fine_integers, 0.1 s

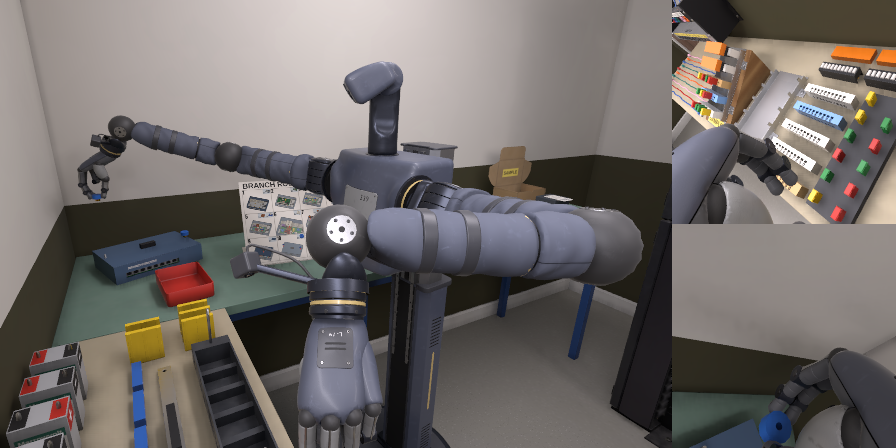R 630 -638 266, -1 1 -100, 79 -61 -1, 19, tips 14 29 124, 24 64 125, 7 63 125, -10 43 56, -22 42 51. L 517 458 203, -2 -5 -100, -57 -82 5, 30, tips 15 -24 124, 24 -70 125, 6 -70 125, -10 -40 66, -21 -39 59. Base. Camera 679 719 547, -54 -78 -31, -83 56 1
63038,-63823,26608,-28127,-13839,41,1897,1419,2934,12408,2362,6389,12511,654,6273,12511,-1001,4334,5564,-2200,4188,5112,51676,45808,20281,29520,-9174,-41,3010,1483,-2447,12442,2360,-6955,12535,609,-6958,12519,-977,-4013,6586,-2142,-3862,5915,0,0,0

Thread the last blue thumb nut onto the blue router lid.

63111,-63744,22188,-28135,-13867,-7,374,1719,4234,12008,2209,5526,12240,655,5837,12336,-1031,4276,5569,-2163,4192,5128,51652,45824,20316,29522,-9174,-38,3019,1492,-2520,12444,2357,-6950,12537,607,-6977,12515,-982,-4003,6586,-2047,-3870,5896,1,0,5
